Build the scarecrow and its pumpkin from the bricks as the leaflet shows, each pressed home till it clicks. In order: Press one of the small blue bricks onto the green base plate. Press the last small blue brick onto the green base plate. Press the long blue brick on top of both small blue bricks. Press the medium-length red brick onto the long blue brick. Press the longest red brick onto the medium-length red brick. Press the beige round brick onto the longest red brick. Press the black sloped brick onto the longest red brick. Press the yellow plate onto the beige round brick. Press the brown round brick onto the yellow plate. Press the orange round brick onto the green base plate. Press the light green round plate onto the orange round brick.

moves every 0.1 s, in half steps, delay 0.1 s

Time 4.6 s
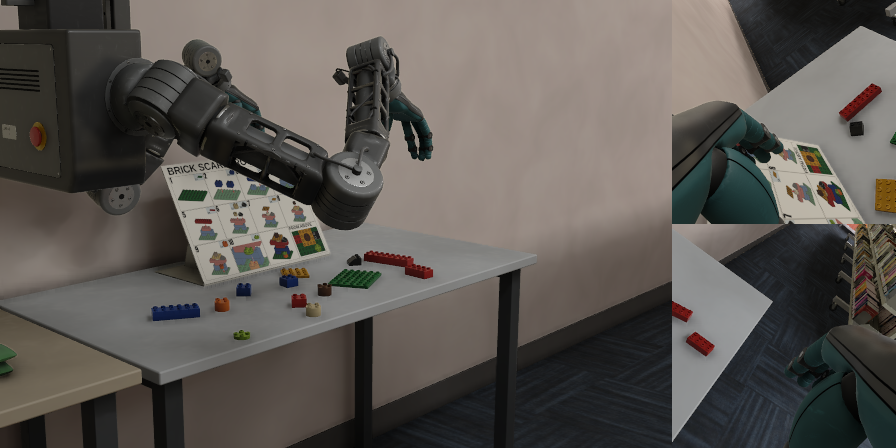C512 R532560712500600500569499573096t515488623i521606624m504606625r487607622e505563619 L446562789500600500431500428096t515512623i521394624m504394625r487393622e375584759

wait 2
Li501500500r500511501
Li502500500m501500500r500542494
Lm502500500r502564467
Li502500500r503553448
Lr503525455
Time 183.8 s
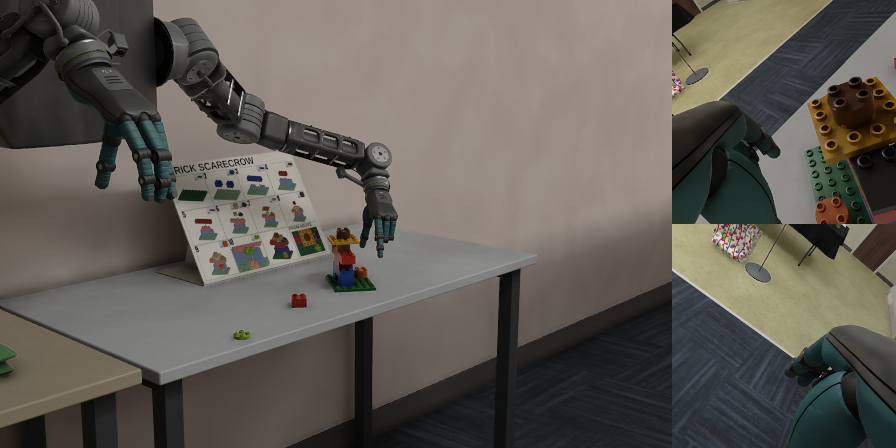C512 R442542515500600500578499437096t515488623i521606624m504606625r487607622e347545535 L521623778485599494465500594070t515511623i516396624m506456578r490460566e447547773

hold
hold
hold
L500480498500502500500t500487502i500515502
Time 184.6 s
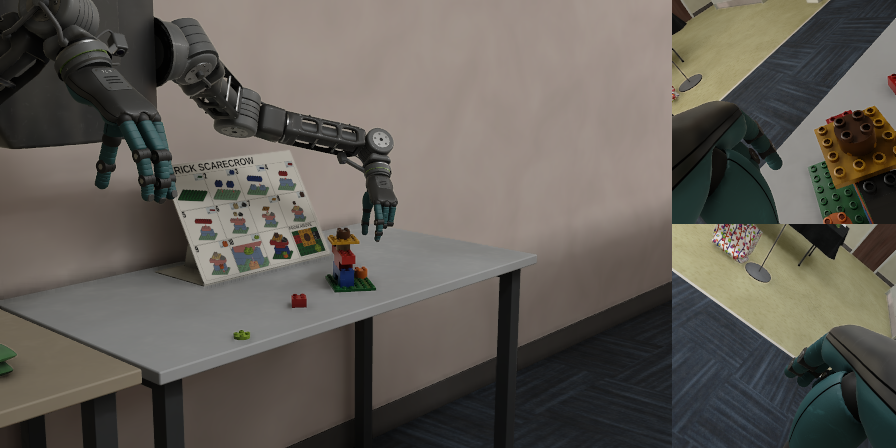C512 R442542515500600500578499437096t515488623i521606624m504606625r487607622e347545535 L521612777484599495470500595046t515496623i515414621m506456575r490460566e444544775

L472418457498516502500t501490485i501510489e461510500
L459450437498516502500t501489487i501503496
L450484421498516502500t500495494i501504500
L445508412498516502500t500497498
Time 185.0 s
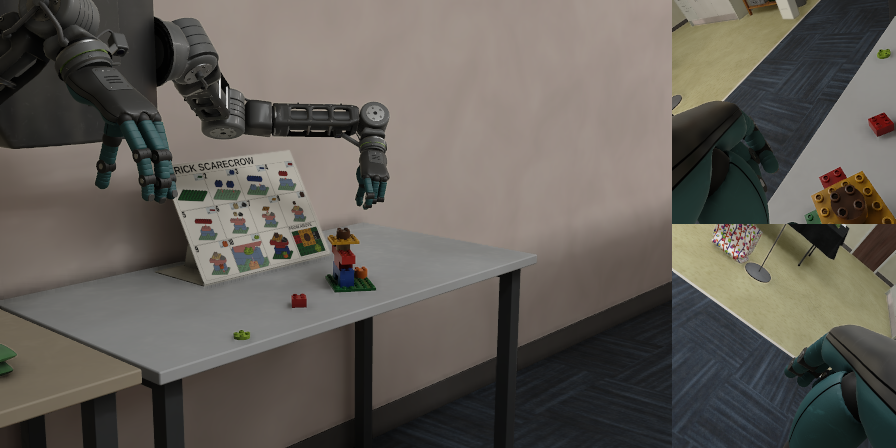C512 R442542515500600500578499437096t515488623i521606624m504606625r487607622e347545535 L514598766483599497482500598028t516483608i516425608m506456575r490460566e436544776

L445520410498516502500t500499500i500501500e455538481
L447526411498516502500t500494498i500504498m500500498r500500499e460542476
L447526411498516502500t500498499i500502499m500500499r500501500
L445526412498518502500t500496499i501506499m500500498r500500498
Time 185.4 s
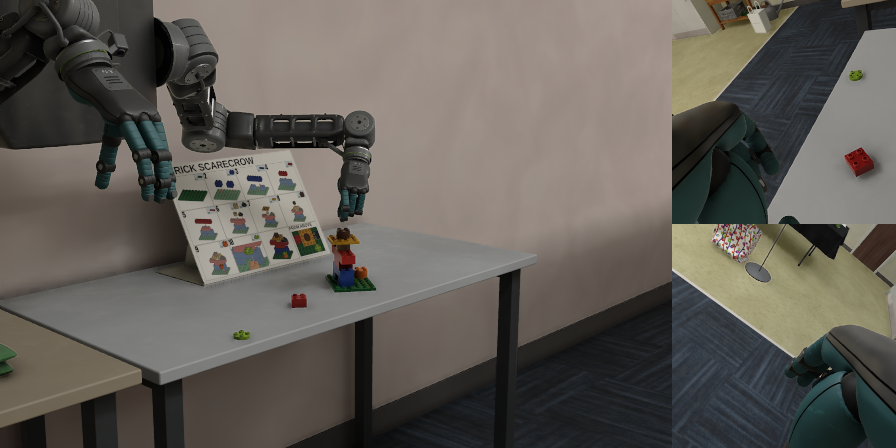C512 R442542515500600500578500437096t515488623i521606624m504606625r487607622e347545535 L502602747482598499494499600022t516479606i517428607m506456574r490460565e426551773

L446526414498518500500t501500501i500499501m500500501r500500501
L448524413498516500500t500500501
L445524412500516502500
L445526412500516502500t500501500
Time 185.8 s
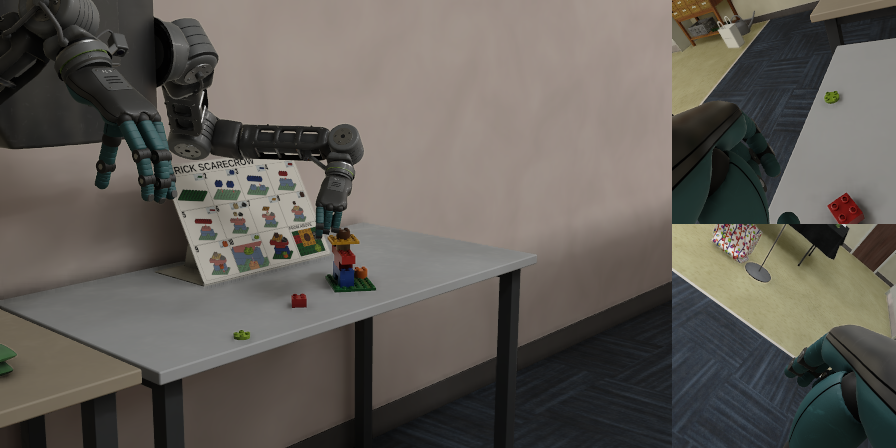C512 R442542515500600500578500437096t515488623i521606624m504606625r487607622e347545535 L490608728481598502507500600021t517478607i517429607m506456574r490460566e419555770

L448526413498516502500
L448524413498516500500
L448524413498516500500
L445524412500516502500
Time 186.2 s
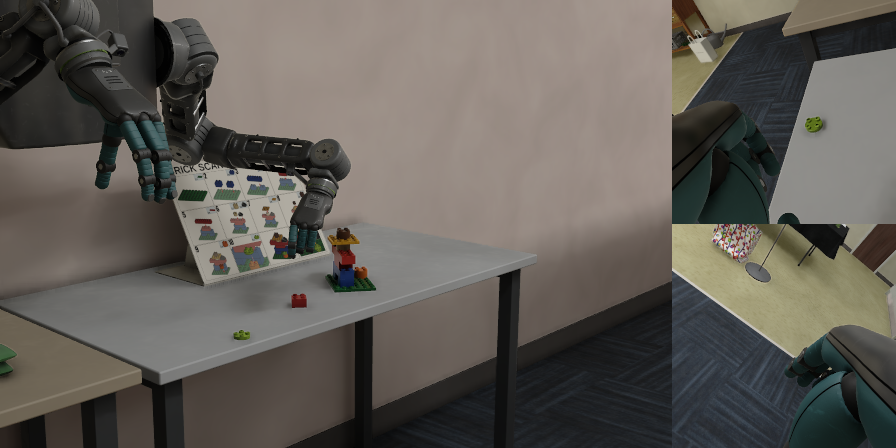C512 R442542515500600500578500437096t515488623i521606624m504606625r487607622e347545535 L478613708481598504520499598022t517479606i517428607m506456574r490460566e417557768

L445524412500516502500
L446524414498516500500
L448526415498516500500
L448530415500516502500
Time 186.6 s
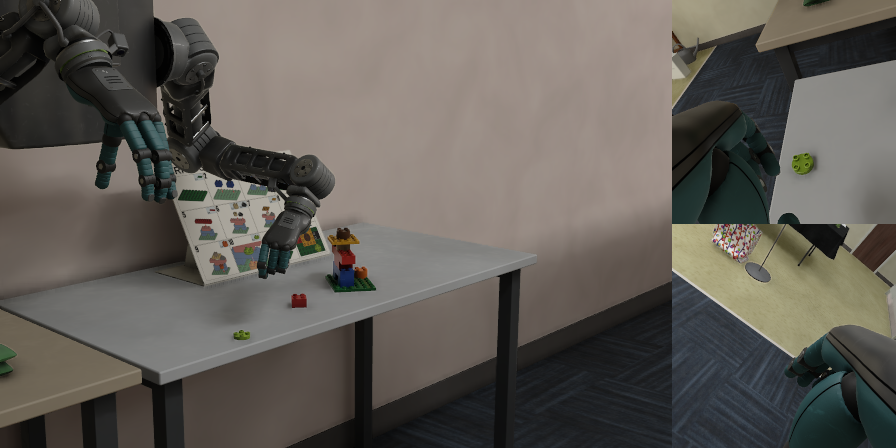C512 R442542515500600500578500437096t515488623i521606624m504606625r487607622e347545535 L466619689480598507532500595022t517479606i517428607m506456574r490460566e419561765

L452534421500514502500e536524480
L461540437500512500500
L472544455498510500500
L484542473498508500500
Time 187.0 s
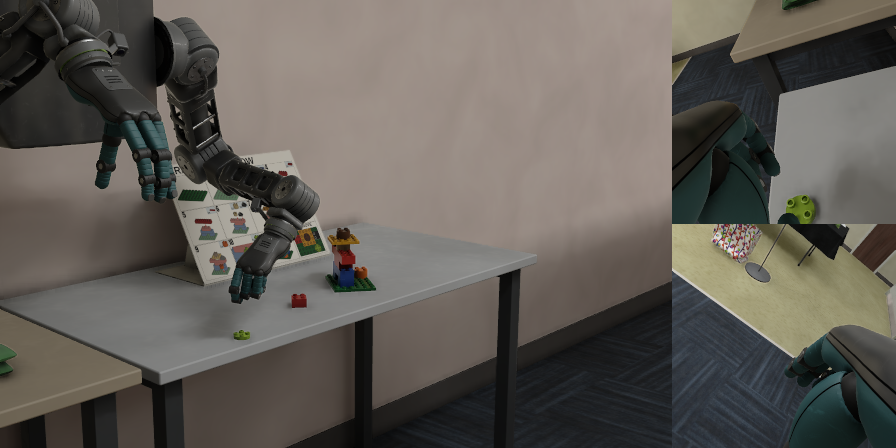C512 R442542515500600500578499437096t515488623i521606624m504606625r487607622e347545535 L457627674481598510542499591022t517479606i517428607m506456574r490460566e426566761

L493534487500506500500
L497520497500504500500
hold
L500500500
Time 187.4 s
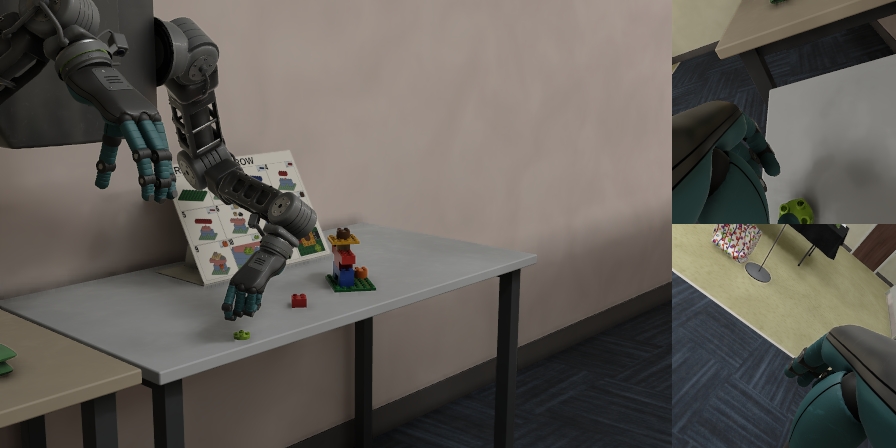C512 R442542515500600500578499437096t515488623i521606624m504606625r487607622e347545535 L455633671481598511545499589022t517479606i517428607m506456574r490460566e428570757

hold
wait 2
L502516500
L506534501
L504538501
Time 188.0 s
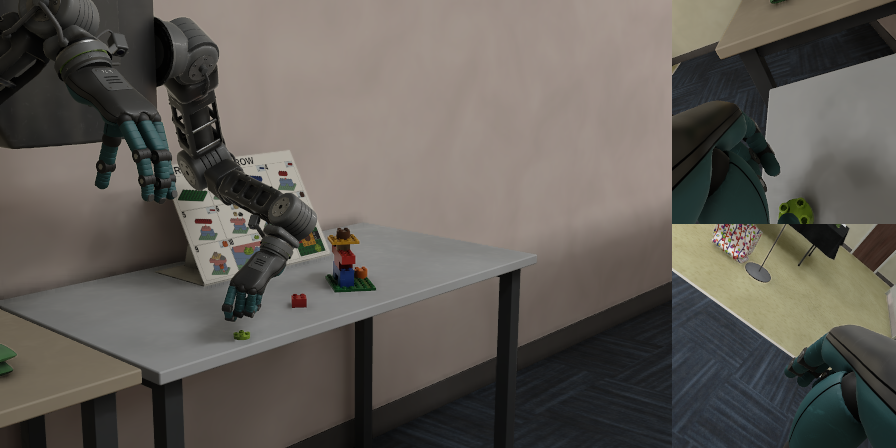C512 R442542515500600500578500437096t515488623i521606624m504606625r487607622e347545535 L455635671481598510545499589022t517479606i517428607m506456574r490460566e428570757

L502534500
L500526500
L500514500
hold
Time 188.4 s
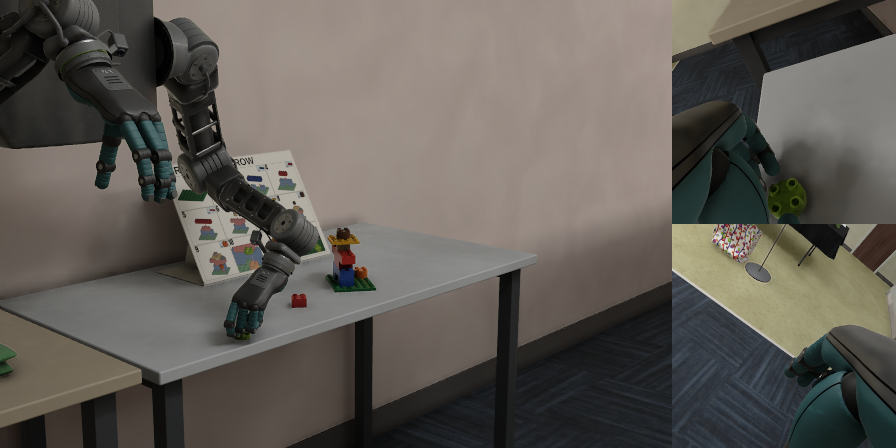C512 R442542515500600500578500437096t515488623i521606624m504606625r487607622e347545535 L456642671481598510545500589022t517479606i517428607m506456574r490460566e428572755

hold
Lt500495500i500505500
L500500500
hold
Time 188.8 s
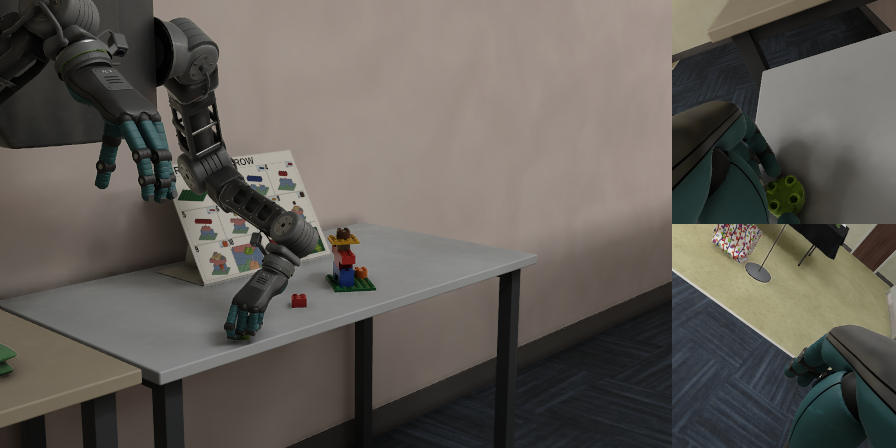C512 R442542515500600500578499437096t515488623i521606624m504606625r487607622e347545535 L456642671481598510545499589019t517477606i517430608m506456574r490460566e429572755

Lt501498500i501505500
Lt501500500i501505500
Lt500501499i500502499
Lt499497498i500503498m500500497r500500498
Lt500494497i501504497r500500497
Lt500495498m500500497
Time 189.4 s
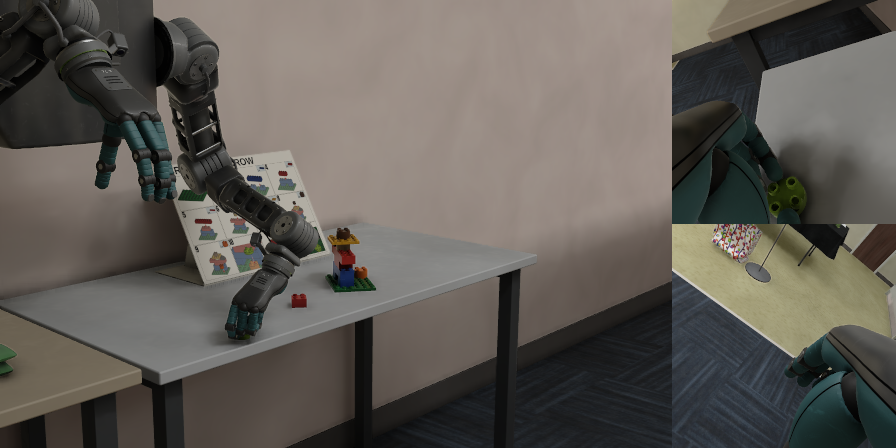C512 R442542515500600500578500437096t515488623i521606624m504606625r487607622e347545535 L456643671481598510545499589016t517475606i517434608m506456574r490460566e428572755

Lt500494498i501508497m500500497r500500497
Lm500500497r500500497
Lm500500497
Lm500500497r500500497
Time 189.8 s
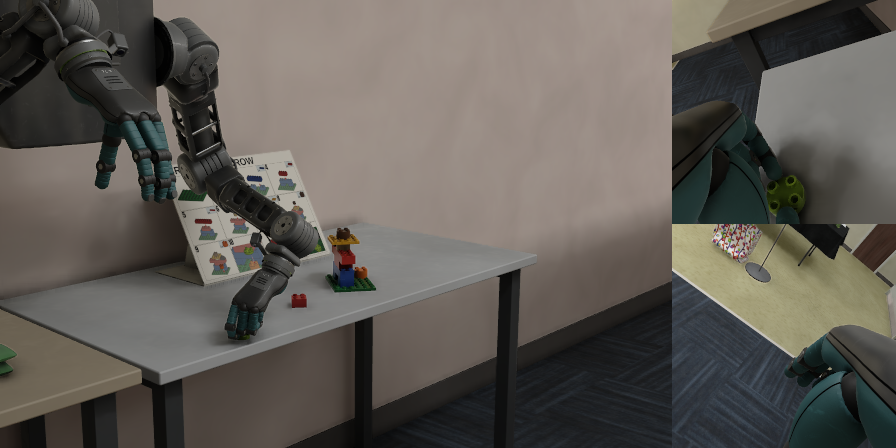C512 R442542515500600500578500437096t515488623i521606624m504606625r487607622e347545535 L456642671481598510545499589015t517474606i517433608m506456570r490460562e428572755

L500498500
L503486503500498500500m500500497r500499497
L508472510
L522464532500494500500m500500497r500499498e495482522
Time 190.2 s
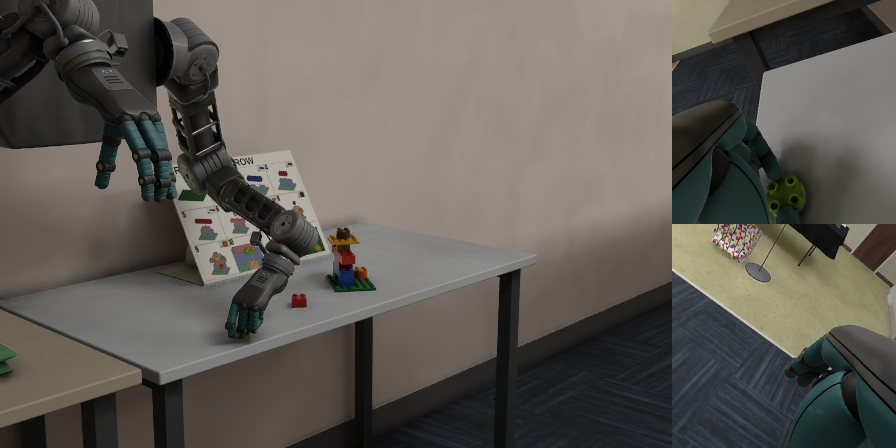C512 R442542515500600500578499437096t515488623i521606624m504606625r487607622e347545535 L456641671481598510545500589015t517474607i517433608m506456566r490459559e428571755

L537460553500490500500e490472531
L551462571500486500500m500499498r500499499e491466535
L559466581500484500500e493464534
L562470586500486502500e494468530
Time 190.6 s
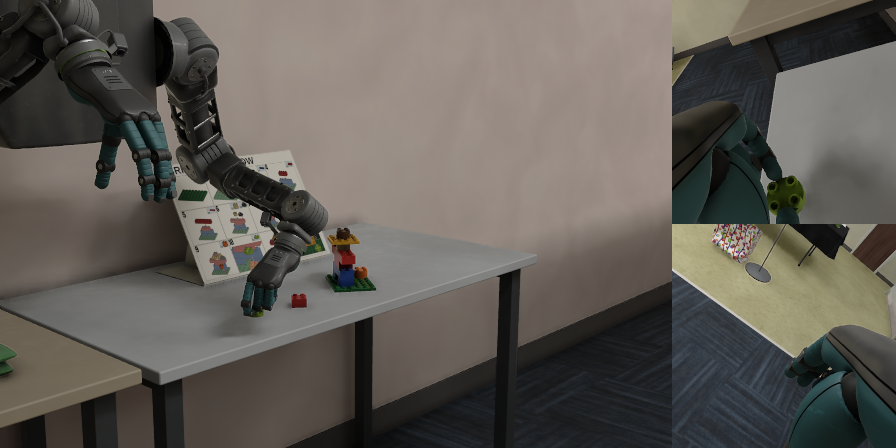C512 R442542515500600500578500437096t515488623i521606624m504606625r487607622e347545535 L464633682480598509538500592015t517474607i517433608m506456563r490458557e427566762

L562472586500486502500
L562472586502484500500
L562472586502484500500
L562470586500486500500
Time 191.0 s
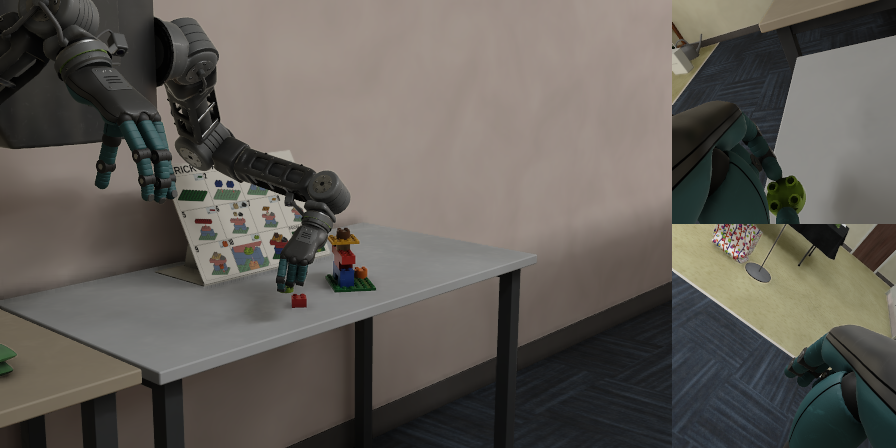C512 R442542515500600500578499437096t515488623i521606624m504606625r487607622e347545535 L477626701479598506527500596015t517474607i517433608m506455563r490458557e426559767

L562470586500486500500
L562472585502486500500
L562472585502484500500
L562472586502484500500
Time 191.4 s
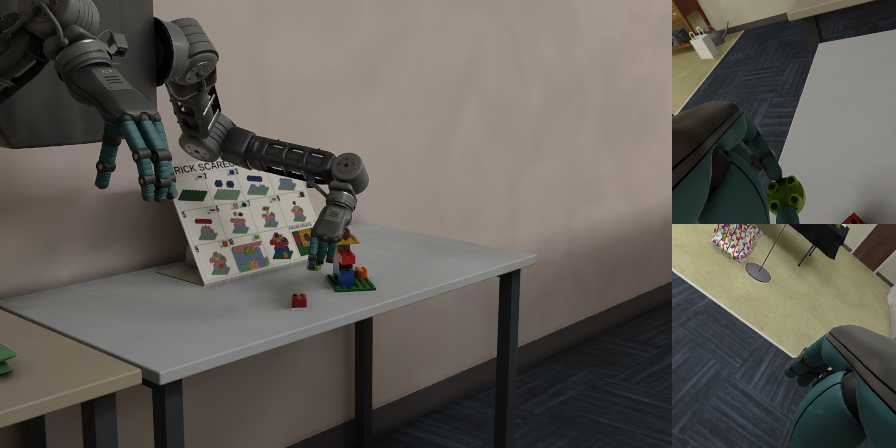C512 R442542515500600500578500437096t515488623i521606624m504606625r487607622e347545535 L491620719478598504516500599015t517474607i517433608m506455563r490458557e427555770

L562470586500486500500
L562470586500486500500
L562470586502484500500
L562472586502486500500
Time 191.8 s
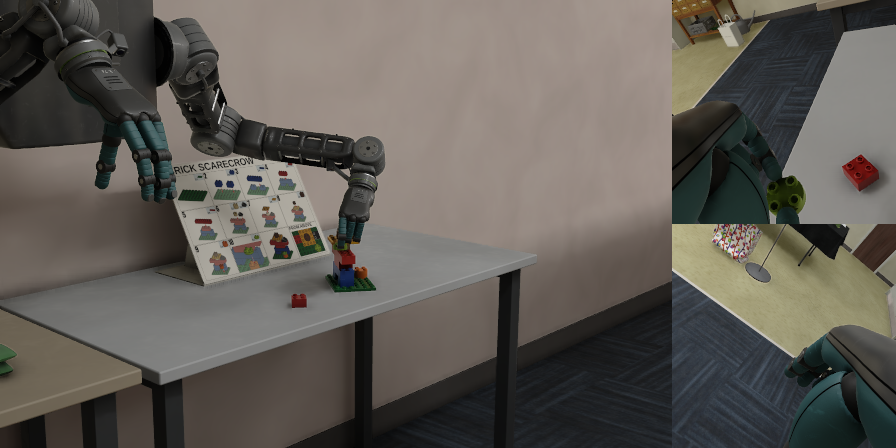C512 R442542515500600500578499437096t515488623i521606624m504606625r487607622e347545535 L505613738478598501504500600015t517474607i517433608m506455563r490458557e433553772

L562472585502486500500
L562470586502484500500
L560472587502484500500e561468505
L559480589502486500500e566464502
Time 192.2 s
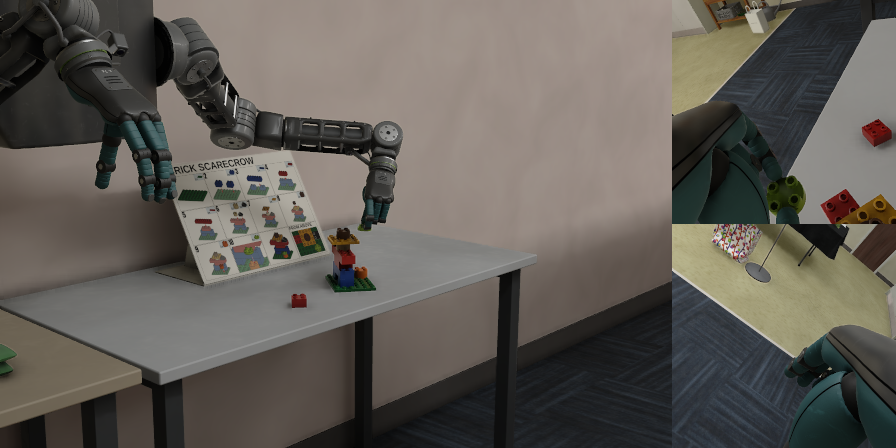C512 R442542515500600500578499437096t515488623i521606624m504606625r487607622e347545535 L518606757478598498493500600015t517474607i517433608m506455563r490458557e444549772

L550496587502486500500e567470495
L519536567500484500500
L488578546502484500500
L464598522502486500500
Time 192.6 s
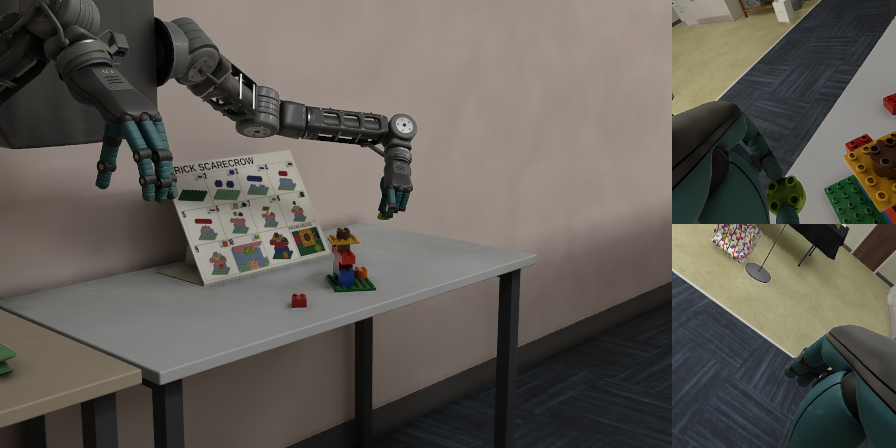C512 R442542515501600500578499437096t515488623i521606624m504606625r487607622e347545535 L528606775478598495481500598015t517474607i517433608m506455563r490458557e456544771

L458594505502486500500
L461580499502488500500
L466564495500490500500
L474546495500494500500
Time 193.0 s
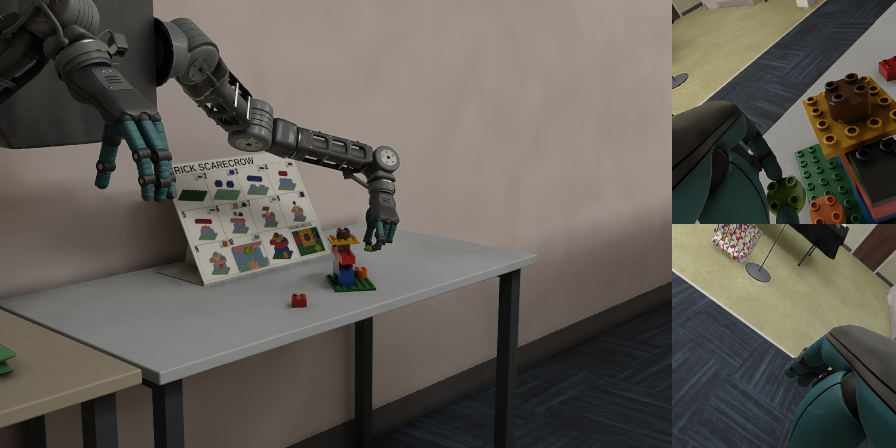C512 R442542515500600500578499437096t515488623i521606624m504606625r487607622e347545535 L520626777479598494471500596015t517474607i517433608m506455563r490458557e452551769

L483530498
L494514499
L498504500500498500500
L500500500
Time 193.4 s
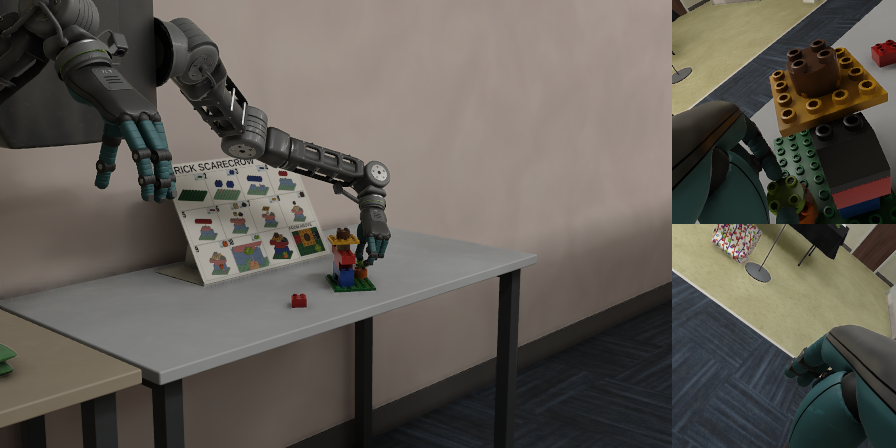C512 R442542515500600500578499437096t515488623i521606624m504606625r487607622e347545535 L516634777479597493469500595015t517474607i517433608m506455563r490458557e449554767

hold
hold
L498502498502500498500
L494504499503500495500
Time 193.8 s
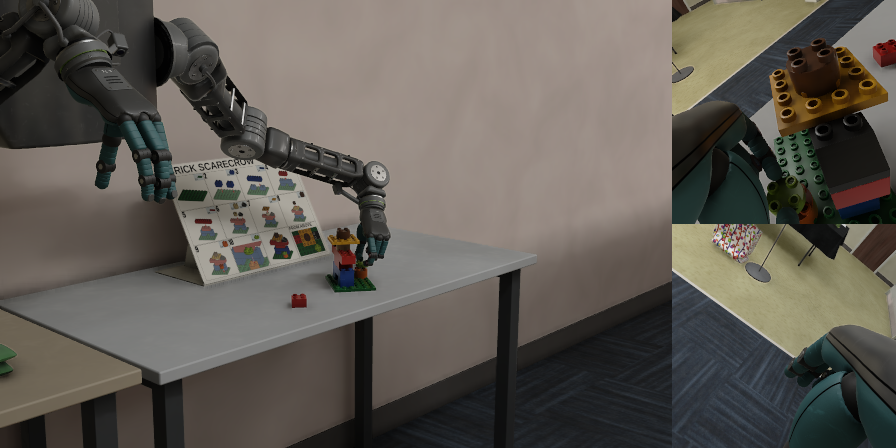C512 R442542515500600500578499437096t515488623i521606624m504606625r487607622e347545535 L516634777479598493468500595015t517474607i517433608m506455563r490458557e449554767

L494504499
L498502498500500498500
hold
L500502500
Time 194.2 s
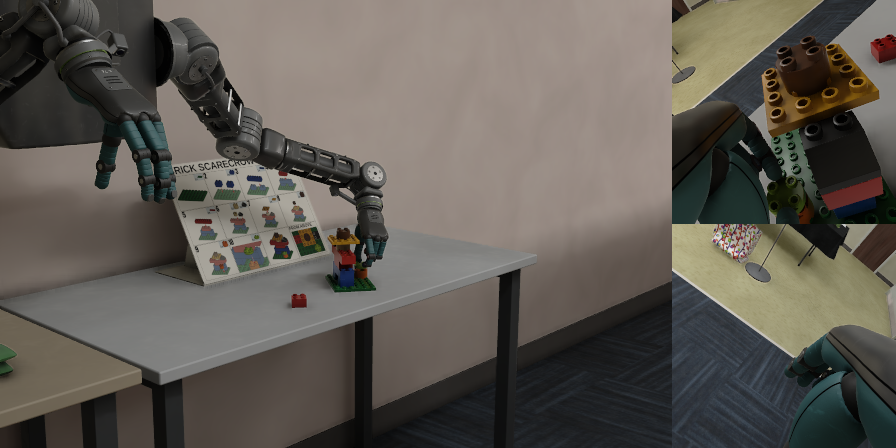C512 R442542515500600500578499437096t515488623i521606624m504606625r487607622e347545535 L515634777481598494468499595015t517474607i517433608m506455563r490458557e446555768

hold
L500504500
hold
L500504500
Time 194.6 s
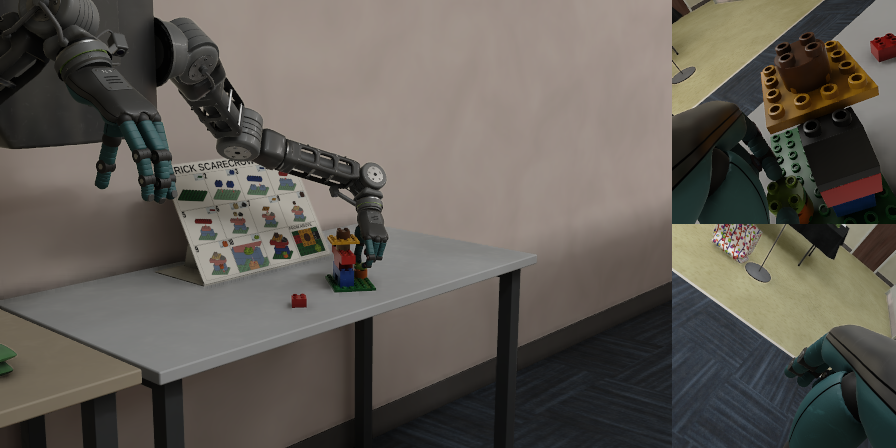C512 R442542515500600500578499437096t515488623i521606624m504606625r487607622e347545535 L515635777481598494468499595015t517474607i517433608m506455563r490458557e446555768

hold
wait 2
L498506498t500490496i502511495m500500501
L498510498t501485494i503516493
L498514498r500499500
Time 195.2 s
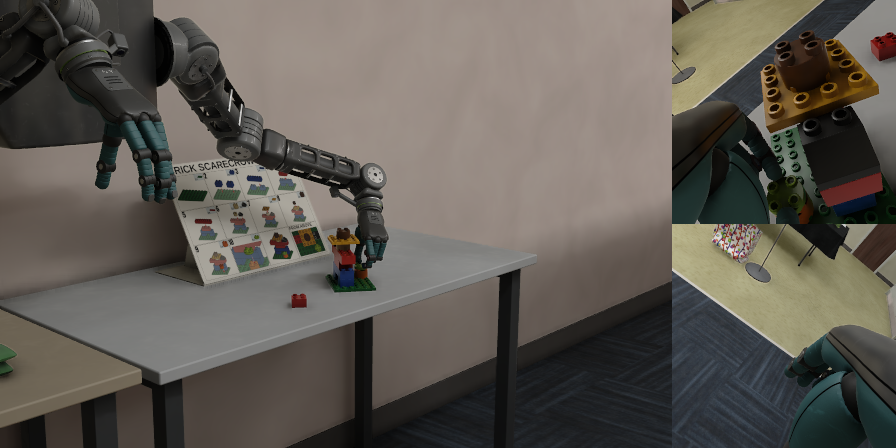C512 R442542515500600500578499437096t515488623i521606624m504606625r487607622e347545535 L515635777481598494468500595015t517474607i517433608m506455563r490458557e447555767

L495518497m500500499r500499499
L493518495
L491518496
L491520496
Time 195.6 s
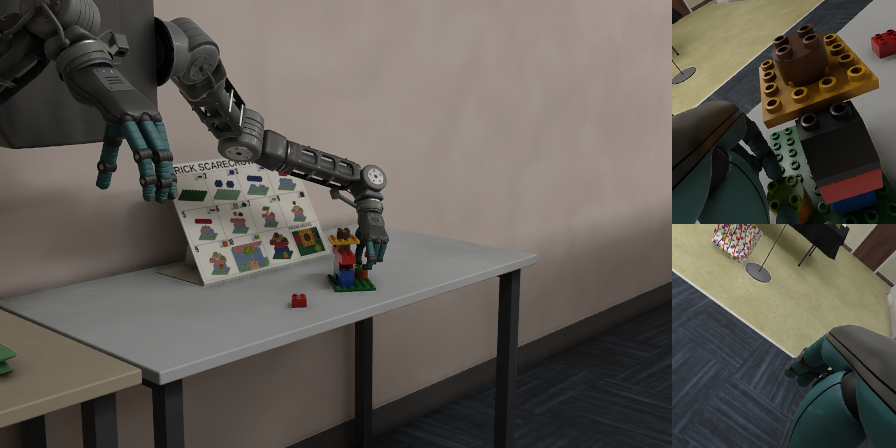C512 R442542515500600500578500437096t515488623i521606624m504606625r487607622e347545535 L515636777482598494468500595016t517474606i518433607m506455563r490457556e447556767

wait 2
L493510497t500492497i501509497
L496502499t499500500i500501500
L496500501t500502500i500498500
L498498500t500505500i500496500
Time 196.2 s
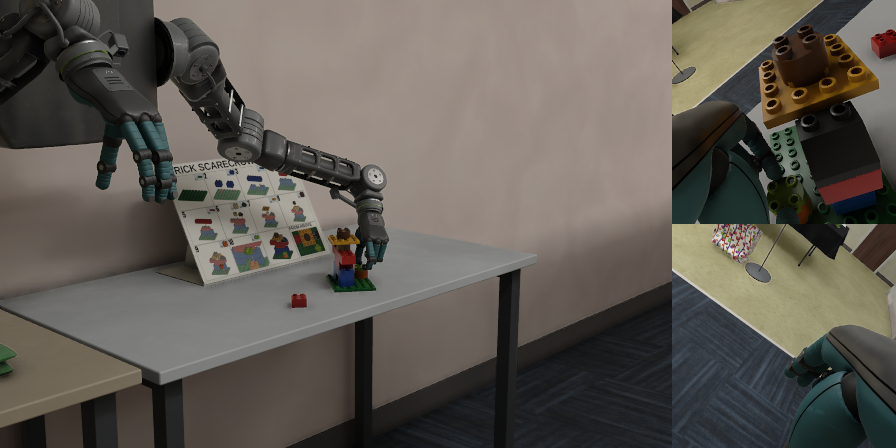C512 R442542515500600500578499437096t515488623i521606624m504606625r487607622e347545535 L515636776481598494468500595016t517475607i517433607m506455563r490457556e447556767

Lt500504500
Lt500502500i500496500m500501504r500501503
L500500500i499498500m500502507r500501505
Lm500502508r500501505
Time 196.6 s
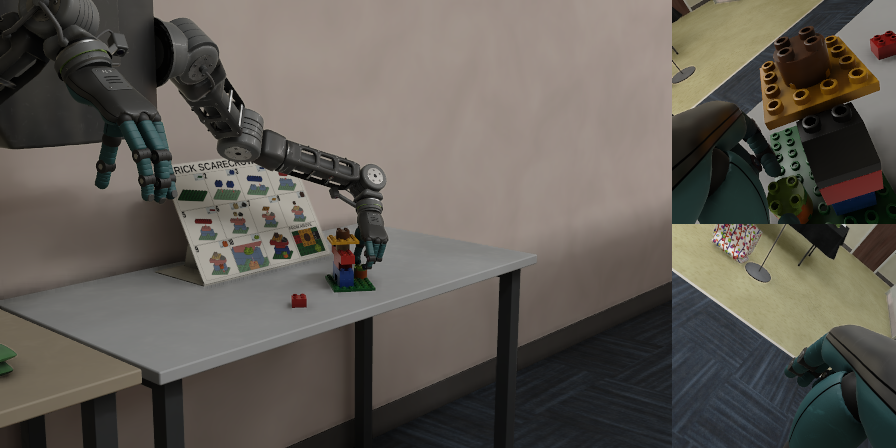C512 R442542515500600500578499437096t515488623i521606624m504606625r487607622e347545535 L515636777481598494468499595022t517479606i517429607m506455563r490457556e447556767

L502498502m500500506r500501505
L507488503m500499505r500501505e506488507
L513476503t499505500i499494500r500501504
L519464512t498509505i498490506m500500502r500501503
